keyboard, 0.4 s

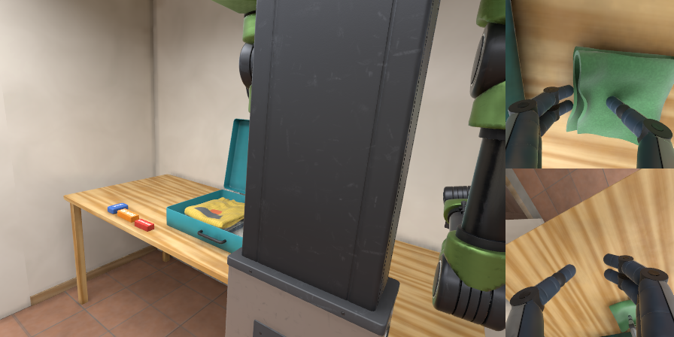R 636 434 774, 5 100 7, -81 8 -57, 38, tips 0 -28 145, 12 27 147, -12 27 147. L 295 599 1011, -6 100 4, 83 7 -55, 44, tips 0 31 146, 12 -30 147, -12 -30 147. Base. Camera 636, 1 23 97, 100 -6 0

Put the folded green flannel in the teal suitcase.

R> x1 L> a21 r1 w14
